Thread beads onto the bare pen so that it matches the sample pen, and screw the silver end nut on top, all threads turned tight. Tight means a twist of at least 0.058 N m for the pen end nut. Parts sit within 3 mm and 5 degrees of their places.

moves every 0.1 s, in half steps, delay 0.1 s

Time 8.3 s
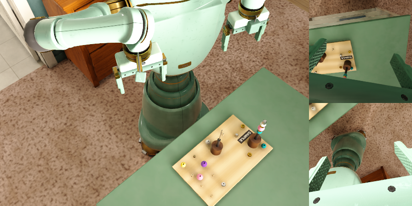C558 R486671372501600500406501466110e421641392 L564686420500600500594500534110e627631457

hold
B500500495
B502501483
B503502468
R498500499 B504503453
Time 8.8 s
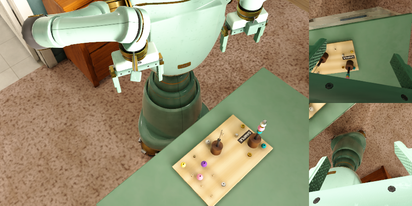C558 R483671373501600500405501470110e419641394 L562686418500600500595500530110e626631454

B506503442
L499498502 B507503435
B507504433
B506504435
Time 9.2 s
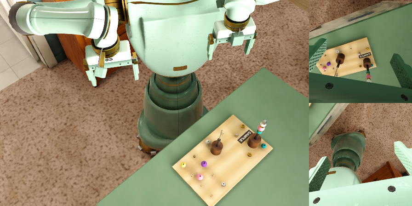C558 R464671377501600500401501487110e407641409 L551686407500600501599500513110e621631433

B505503443
B505503453
B503502467
B501501483
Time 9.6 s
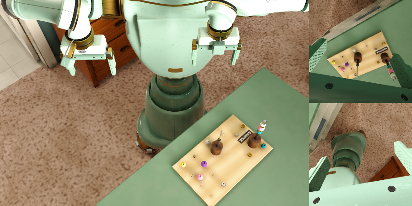C558 R449671385501600500400501503110e397641426 L539686400500600500600500496110e612631413

hold
hold
hold
hold
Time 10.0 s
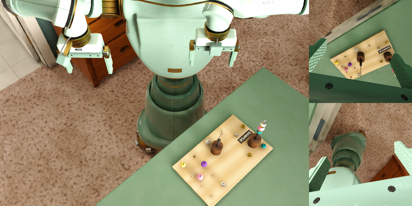C558 R448671386501600500400501505110e395641429 L538686400500600500600500495110e610631410

hold
hold
L523494494500502500460
L550492484498508499460e543508525
L572504471497522501460e561528526
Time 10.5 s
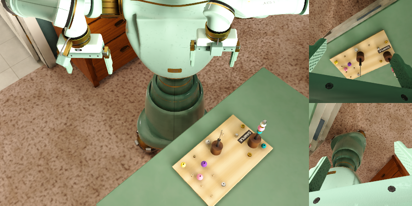C558 R447671386501600500400501505110e395641429 L540685399500600500600500494102e612632410

L585520459495538502460
L588530450492552502469
L587536444490560502500
L581540441489566503500
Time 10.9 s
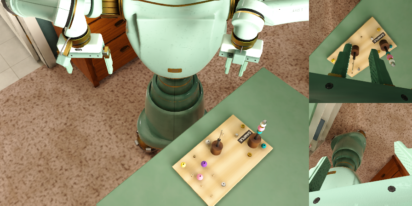C558 R448671386501600500400501505110e395641429 L558689391497600497595501468031e627643416

L578544440490572506500
L572548437489576508500
L568552437491578509500
L561558437493578510500
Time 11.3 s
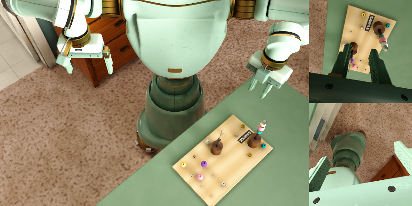C558 R448671386501600500400501505110e395641429 L575698378489599493565502424031e639662421

L555564439494578511500
L546574443494576511500
L536582449496574512500
L523590462499566511500
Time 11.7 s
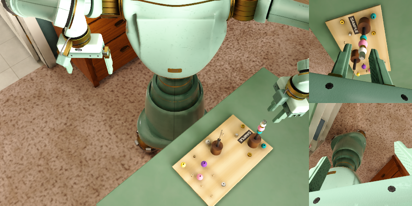C558 R448671386501600500400501505110e395641429 L587713365478597499511502401031e641673423

L512600473499560511500
L502598488500550509500
L494590499500538504500e486534484
L488574505499522502500e491524491
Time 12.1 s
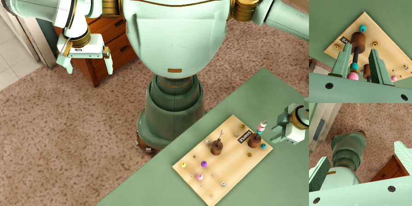C558 R448671386501600500400501505110e395641429 L591734359472595511466501406031e638683418

L489556508
L493528505
L498508504
hold
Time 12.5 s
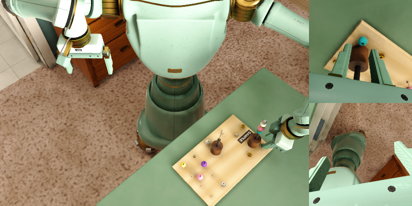C558 R448671386501600500400501505110e395641429 L589746360472595514457501410031e637687417

hold
L498508499
L496520498
L496526500499500502500
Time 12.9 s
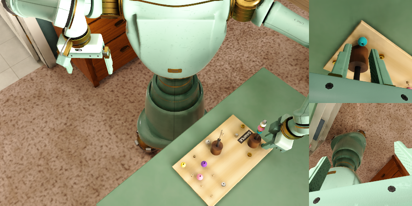C558 R448671386501600500400501505110e395641429 L589747360472595514457500410031e637688417

L498524499
L500520500
L500514500
L500508500
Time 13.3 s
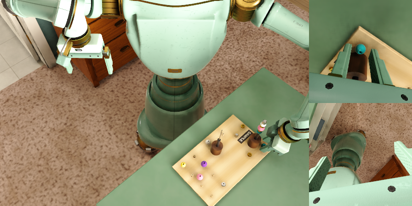C558 R448671386501600500400501505110e395641429 L588752359472595513457500410031e636690416

L499504502
hold
hold
L500498500500500500469
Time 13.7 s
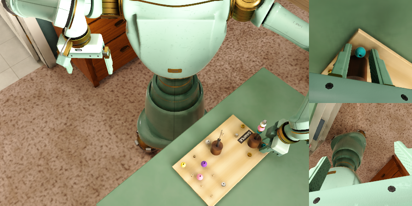C558 R448671386501600500400501505110e395641429 L588754359472595513457500410031e636691416

hold
hold
hold
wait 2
L502478496
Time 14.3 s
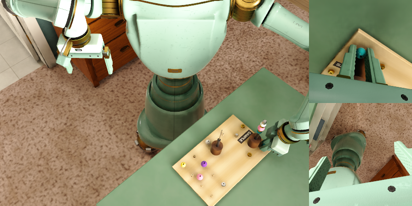C558 R448671386501600500400501505110e395641429 L588754359472595513457500410016e636691416

L503452490
L498432483
L485420476
L469418474
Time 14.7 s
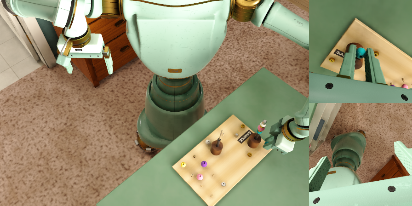C558 R448671386501600500400501505110e395641429 L588742356471595513457499410016e636688415

L452424475
L438432480
L431436486
L426444494
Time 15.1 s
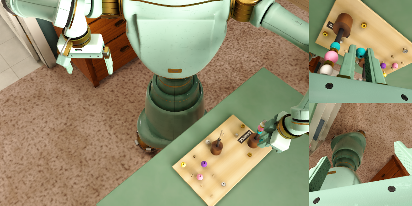C558 R448671386501600500400501505110e395641429 L577726351472595513457500410016e630681407

L419448502500500500500
L417452510
L421458517
L427466522
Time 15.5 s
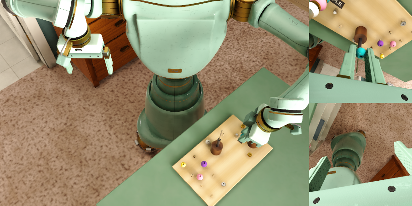C558 R448671386501600500400501505110e395641429 L559715351472595513457500410016e622675400

L438474526e474476484
L454488523
L470502518
L485506510
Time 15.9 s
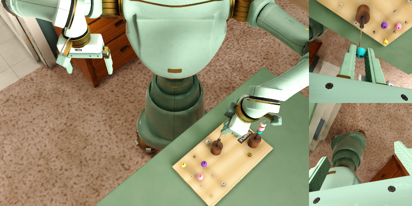C558 R448671386501600500400501505110e395641429 L547711356472595513457500410016e616671396

hold
L500498500
hold
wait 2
L501508503492500507500
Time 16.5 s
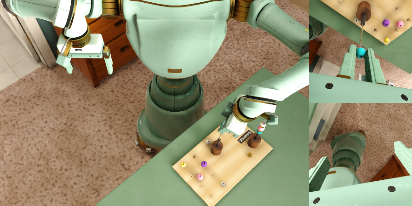C558 R448671386501600500400501505110e395641429 L545712357472595513457500410016e616671396

L501514503483500511500
L503514504
L502510501496500503500
L498510499
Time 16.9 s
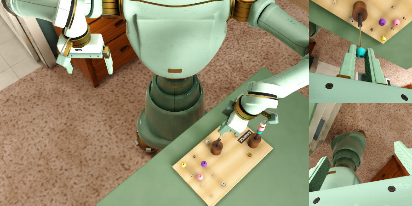C558 R448671386501600500400501505110e395641429 L546714357467594506457491410016e620675398

L500512500
L501516503
L501524503
L500534500
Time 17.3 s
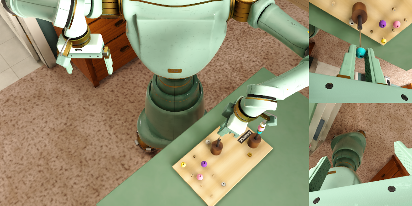C558 R448671386501600500400501505110e395641429 L546717357467594506457491410016e620677398

L500544500
L500546500
L501544503
L501532503
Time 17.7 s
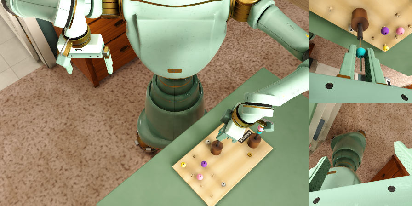C558 R448671386501600500400501505110e395641429 L546726357467594506457491410016e620682399

L500518500
L500510500
L499506502
hold
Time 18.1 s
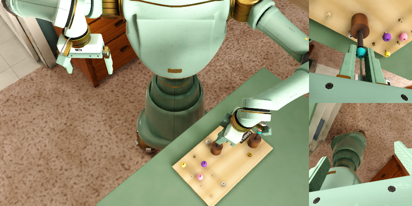C558 R448671386501600500400501505110e395641429 L546731357467594506457491410016e620685399

hold
L500500500
hold
L501500503500500500515
hold
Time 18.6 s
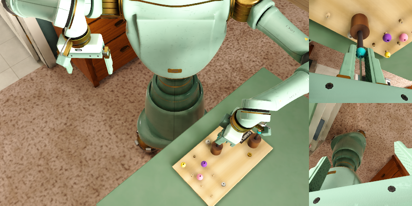C558 R448671386501600500400501505110e395641429 L546732357467594506457491410016e620685399

hold
L500498500
hold
hold
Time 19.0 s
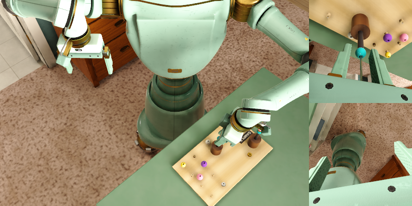C558 R448671386501600500400501505110e395641429 L546732357467594506457491410031e621685399

hold
L513476498508500493497
L530454495515500485500
L556462501505500478500
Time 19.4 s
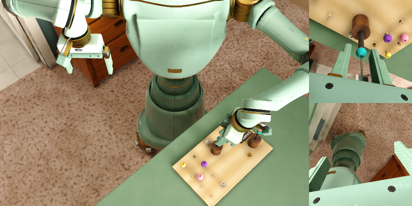C558 R448671386501600500400501505110e395641429 L547730357469595508457494410028e620683398

L582488512494500474500
L589518534487500473500
L580538554487500473500
L562546570490500476500
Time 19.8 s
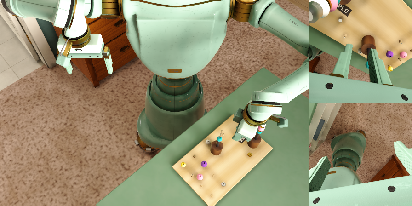C558 R448671386501600500400501505110e395641429 L562727360486599506457500410028e626678403

L547548577492500482500
L531554573497500489500
L516556559
L507554538
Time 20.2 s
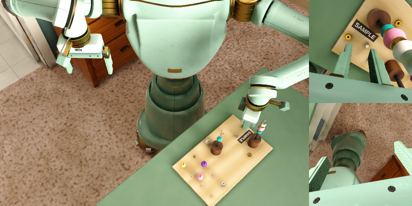C558 R448671386501600500400501505110e395641429 L573738375499600500457500410028e635681413

L502544517
L501524507
hold
hold
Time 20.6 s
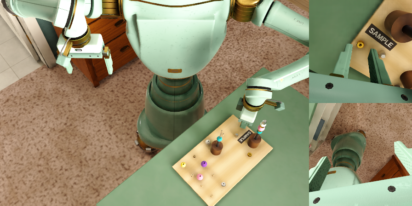C558 R448671386501600500400501505110e395641429 L573747380500600501457500410028e637685416

hold
L500510500
L500520500498500499500
L500524500
